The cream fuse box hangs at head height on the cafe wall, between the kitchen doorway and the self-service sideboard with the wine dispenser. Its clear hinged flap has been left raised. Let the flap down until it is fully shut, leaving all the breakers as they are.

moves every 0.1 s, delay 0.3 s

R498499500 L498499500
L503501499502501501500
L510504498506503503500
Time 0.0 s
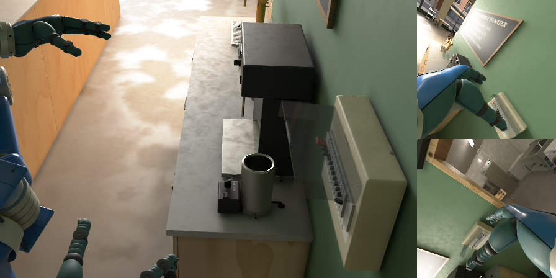C534 R476611354536492593592520466096t515488623i521606624m504606625e441668261 L447590463595514473474496404096t515512623i521394624m504394625e373640506

L520508497510506505500
L529512497514508507500
L536515497515508508500
L540516497516508508500
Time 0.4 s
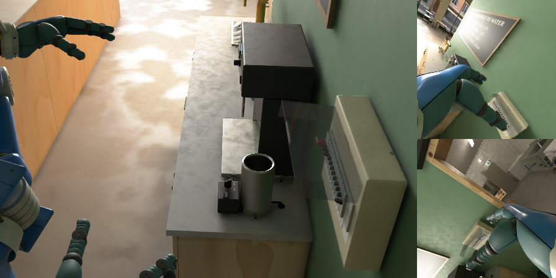C534 R476611354536492593592520466096t515488623i521606624m504606625e441668261 L450591462594518472471500404096t515512623i521394624m504394625e374640506

L542516496516509508500
L542516495516509508500
L543517495516509508500
L543517496516509508500
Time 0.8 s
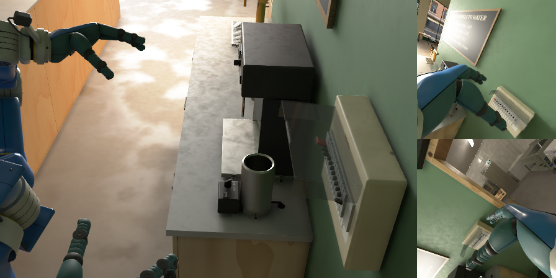C534 R476611354536492593592520466096t515488623i521606624m504606625e441668261 L464598461588534467460516410096t515512623i521394624m504394625e379640508

L543517497516509508500
L543517498516508508500
L543517498516508508500
L543517497516508508500
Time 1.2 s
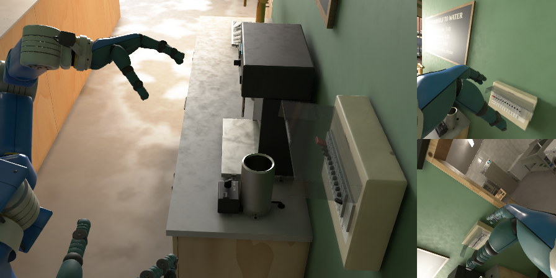C534 R476611354536492593592520466096t515488623i521606624m504606625e441668261 L482606459578552466446529421096t515512623i521394624m504394625e387638509

L542518497516509508500
L542518498516509508500
L541518498516509507500
L542520498516509508500
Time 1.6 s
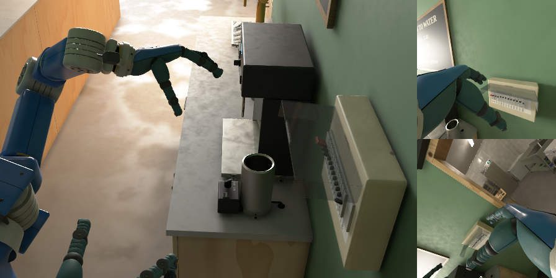C534 R476611354536492593592520466096t515488623i521606624m504606625e441668261 L499614458568567471434539436096t515512623i521394624m504394625e402637510

L541521498516508508500e539507494
L541522498516508508500
L537522498516508507500
L534523499516509508500
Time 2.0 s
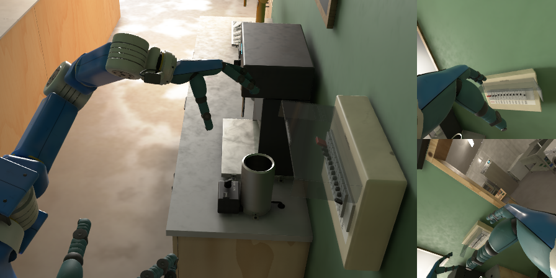C534 R476611354536492593592520466096t515488623i521606624m504606625e441668261 L516623458556580479422543454096t515512623i521394624m504394625e419640510

L529522500516509508500
L523518501515508507500
L516515501513507506500
L511511501510506505500
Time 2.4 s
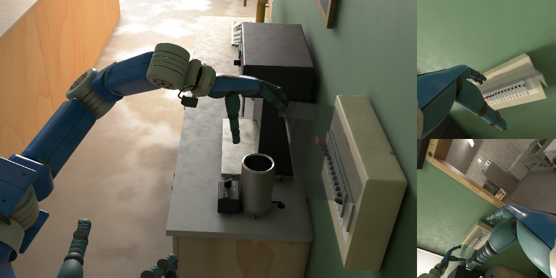C534 R476611354536492593592520466096t515488623i521606624m504606625e441668261 L531633458545589492413542473096t515512623i521394624m504394625e433642506

L506507501507504503500
hold
hold
hold
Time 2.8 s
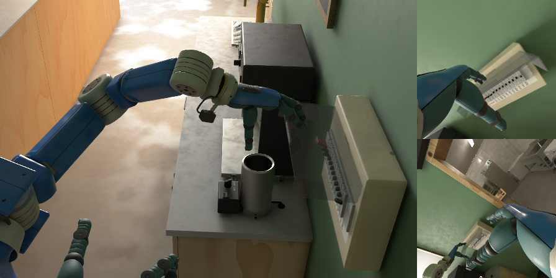C534 R476611354536492593592520466096t515488623i521606624m504606625e441668261 L537639459537593503408537488096t515512623i521394624m504394625e440644503

hold
hold
L498497499
L497497499
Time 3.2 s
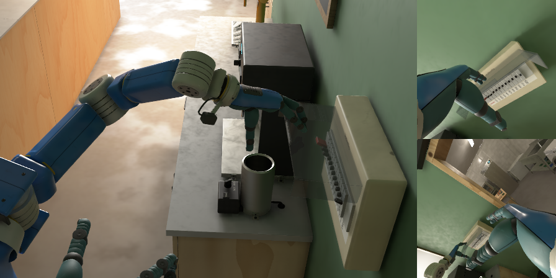C534 R476611354536492593592520466096t515488623i521606624m504606625e441668261 L538640459537593504408537489096t515512623i521394624m504394625e441644502

L497497499
hold
hold
L497506499500500499500
L495514498500500498500
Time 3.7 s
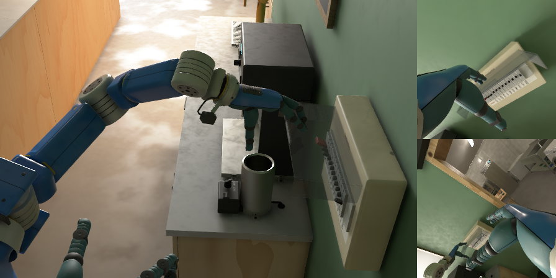C534 R476611354536492593592520466096t515488623i521606624m504606625e441668261 L537639459537593504408537489096t515512623i521394624m504394625e441644502

L492524498501500495500
L489530500501500492500
L489538501502499489500
L492542501501500488500
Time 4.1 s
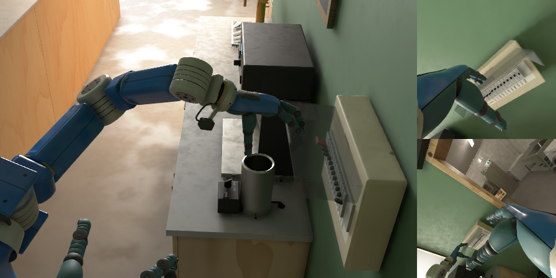C534 R476611354536492593592520466096t515488623i521606624m504606625e441668261 L537643458539592504409539489096t515512623i521394624m504394625e440645503

L497546500502500487500
L503549499502500486500
R500499499 L511548498502500486500e500516504
L517545498501501486500
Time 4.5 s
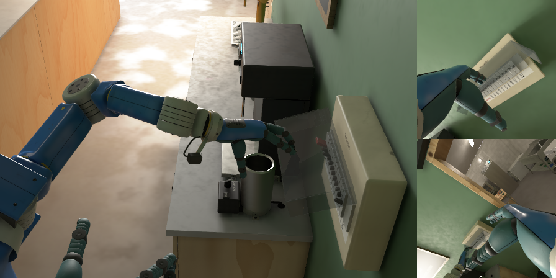C534 R476611354536492593592520466096t515488623i521606624m504606625e441668261 L534658459552585506416553490096t515512623i521394624m504394625e429648509

L522540499502501487500
L525536499502500488500
L525528499502500489500
L522521499501500490500
